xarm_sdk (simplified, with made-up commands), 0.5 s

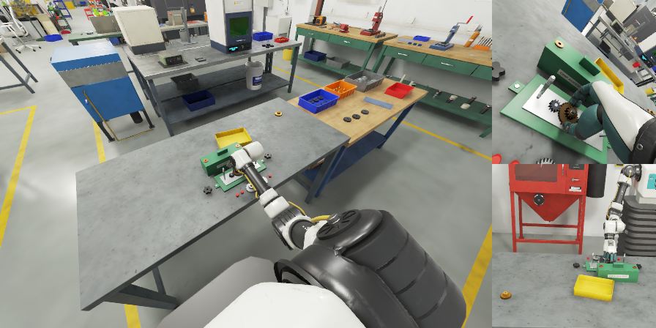R 545 -345 45, 0 0 -100, 100 0 0, 38, tips 15 20 124, 24 73 125, 7 74 125, -10 40 66, -22 39 59. Base. Head -36 47. Camera 56 -51 708, 55 -39 -74, -58 -81 0
arm.set_servo_cartesian([545.2, -345.4, 45.3, -179.9, -0.1, 90.0])
arm.set_gripper_position(340)
arm.move_thumb(14.6, 20.0, 124.1)
arm.move_index(23.7, 72.9, 125.5)
arm.move_middle(6.8, 73.8, 125.2)
arm.move_ring(-9.8, 40.4, 66.3)
arm.move_little(-21.5, 38.9, 59.2)
base.move(0.0, 0.0, 0.0)
head.move(-35.5, 47.3)

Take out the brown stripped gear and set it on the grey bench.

arm.set_servo_cartesian([545.1, -345.3, 45.5, -180.0, -0.1, 90.0])
arm.set_gripper_position(193)
arm.move_thumb(14.7, 27.2, 124.1)
arm.move_index(23.7, 63.4, 125.5)
arm.move_middle(6.0, 64.1, 125.2)
arm.move_ring(-9.9, 40.5, 65.7)
arm.move_little(-21.3, 38.9, 59.3)
base.move(0.1, 0.0, 0.0)
